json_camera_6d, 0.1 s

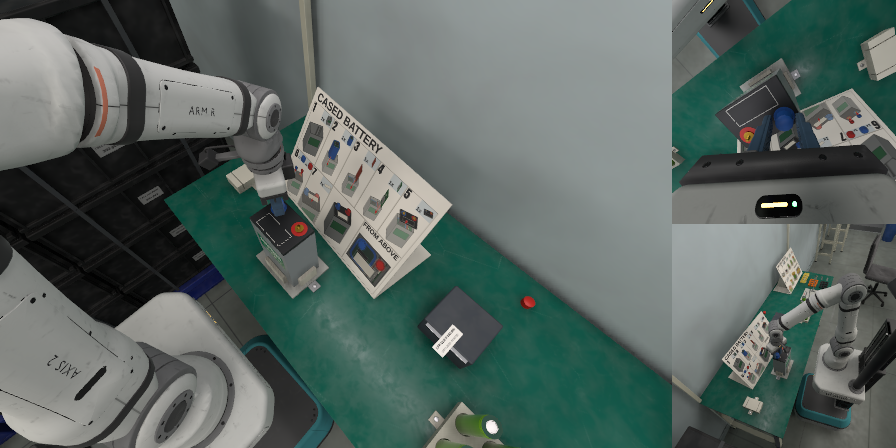R -119 -45 639, 0 51 86, -28 -82 49, 33. Base. Camera 1537, 0 -51 -86
{"arm": {"position": [-0.119, -0.045, 0.639], "rotation": [-0.960, 0.240, -0.141, -0.279, -0.824, 0.493], "gripper": 0.033}, "base": [0.000, 0.000, 0.000]}

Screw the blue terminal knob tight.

{"arm": {"position": [-0.119, -0.044, 0.639], "rotation": [-0.730, 0.586, -0.353, -0.684, -0.624, 0.378], "gripper": 0.033}, "base": [0.000, 0.000, 0.000]}
